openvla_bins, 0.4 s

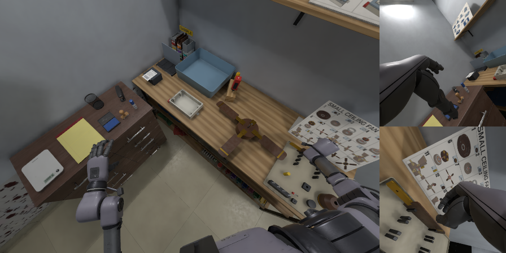R 809 152 801, 37 65 66, 66 -69 30, 14, tips 15 33 124, 22 61 126, 5 61 125, -11 40 66, -27 38 59. L -355 121 588, -10 -35 93, 10 93 36, 96, tips 15 12 123, 26 -105 124, 5 -106 125, -16 -106 122, -40 -102 103. Base. Head -18 66. Camera 915, 0 -41 -91

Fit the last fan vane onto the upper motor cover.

128 136 140 128 129 129 36 128 128 128 128 128 128 128 128 128 128 128 128 128 128 128 128 128 128 128 128 128 255 128 128 128 128 128 128 128 128 128 128 128 128 128 128 128 128 128 128 128 128
